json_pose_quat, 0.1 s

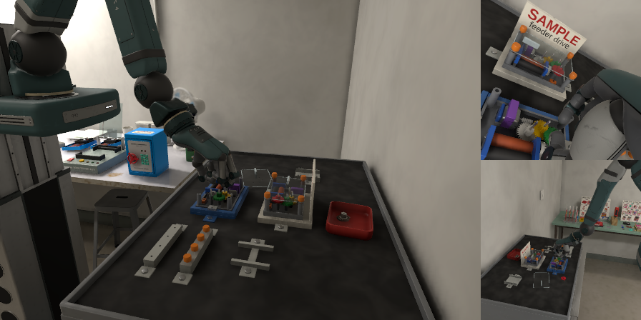R 535 -95 46, 12 8 -99, 93 -37 8, 6, tips 18 32 105, 18 61 108, 7 44 64. Base. Camera 711 -655 315, -21 92 -33, 97 23 1
{"arm": {"position": [0.535, -0.095, 0.046], "rotation": [0.001, 0.824, 0.563, 0.071], "gripper": 0.006, "thumb": [0.018, 0.032, 0.105], "index": [0.018, 0.061, 0.108], "middle": [0.007, 0.044, 0.064]}, "base": [0.000, 0.000, 0.000]}

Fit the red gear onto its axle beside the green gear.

{"arm": {"position": [0.520, -0.058, 0.052], "rotation": [-0.006, 0.811, 0.580, 0.079], "gripper": 0.005, "thumb": [0.018, 0.033, 0.106], "middle": [0.007, 0.044, 0.070]}, "base": [0.000, 0.000, 0.001]}
